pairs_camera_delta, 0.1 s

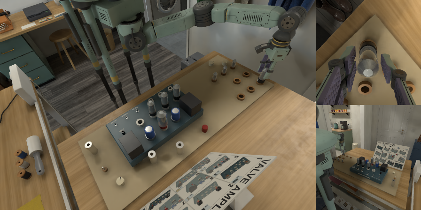R 511 -158 790, 11 62 77, -12 78 -61, 40. Base. Camera 655, -12 -62 -77

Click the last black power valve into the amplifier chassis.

position x=+0 y=+0 z=+0 grip=-21 | base forward=+0 left=+0 turn_left=+0.0
